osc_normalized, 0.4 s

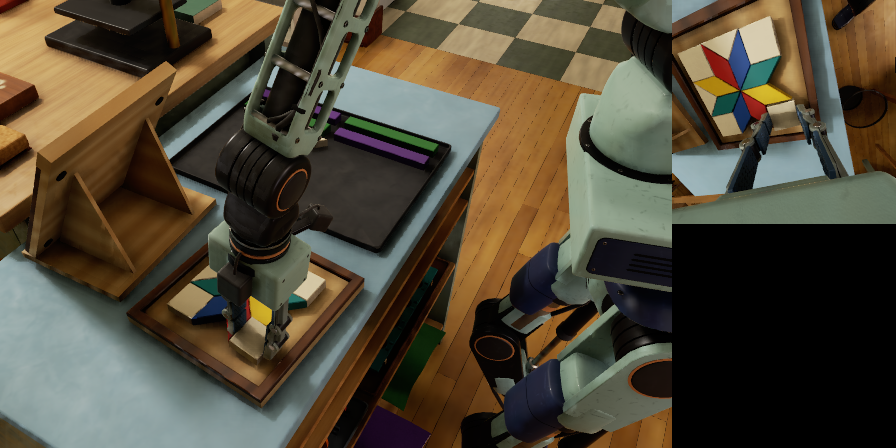R 461 250 49, 14 -5 -99, -93 35 -15, 44. Base. Camera 253 678 689, 17 -70 -70, -97 -23 0

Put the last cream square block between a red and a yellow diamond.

[0.003, -0.009, -0.015, -0.012, -0.002, 0.000, 0.15, 0.000, 0.000, 0.000]
